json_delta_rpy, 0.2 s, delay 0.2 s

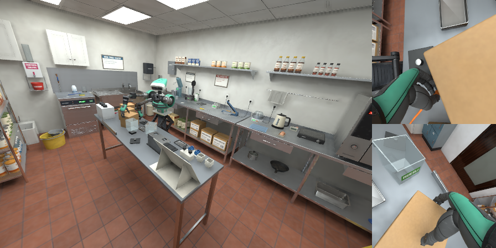R 601 -38 1036, -32 -8 -95, 92 23 -32, 90, tips 15 -6 124, 24 99 126, 6 99 125, -10 40 66, -21 39 60. L 406 -83 915, 26 -53 -81, 37 -72 59, 2, tips 14 -36 124, 25 -56 125, 6 -51 125, -10 -40 62, -21 -40 56. Base. Camera 1564 1535 1679, -77 -50 -38, -57 81 9

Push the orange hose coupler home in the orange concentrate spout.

{"right": {"position": {"x": -2.5, "y": -0.8, "z": 0.3}, "grip": 0.83}, "left": {"position": {"x": 4.1, "y": 1.6, "z": 0.2}, "grip": 0.00, "ring": {"ring_x": 0.1, "ring_y": -0.9, "ring_z": -2.6}, "little": {"little_x": -0.2, "little_y": -1.0, "little_z": -2.0}}}
